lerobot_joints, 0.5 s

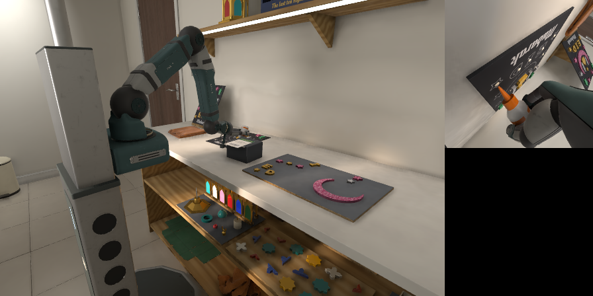R joints -8 47 124 -65 -94, 649 48 63, 86 -49 -18, 45 87 -21, 6, tips 16 33 123, 21 54 124, 4 55 124. Torso joints 615. Base. Camera -206 -765 379, 61 72 -32, 76 -65 -2
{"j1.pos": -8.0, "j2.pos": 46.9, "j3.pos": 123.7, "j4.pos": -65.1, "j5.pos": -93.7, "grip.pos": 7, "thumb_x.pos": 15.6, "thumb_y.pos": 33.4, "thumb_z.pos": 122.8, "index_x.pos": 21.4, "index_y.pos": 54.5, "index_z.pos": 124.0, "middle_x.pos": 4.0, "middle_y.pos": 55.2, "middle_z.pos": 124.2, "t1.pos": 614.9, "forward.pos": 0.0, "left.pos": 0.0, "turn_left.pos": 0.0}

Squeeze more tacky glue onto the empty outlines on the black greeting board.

{"j1.pos": -8.4, "j2.pos": 46.5, "j3.pos": 119.0, "j4.pos": -60.1, "j5.pos": -97.4, "grip.pos": 0, "thumb_x.pos": 17.2, "thumb_y.pos": 43.6, "thumb_z.pos": 119.9, "index_x.pos": 20.4, "index_y.pos": 46.5, "index_z.pos": 122.0, "middle_x.pos": 4.2, "middle_y.pos": 52.7, "middle_z.pos": 123.1, "t1.pos": 614.9, "forward.pos": 0.0, "left.pos": 0.0, "turn_left.pos": 0.0}
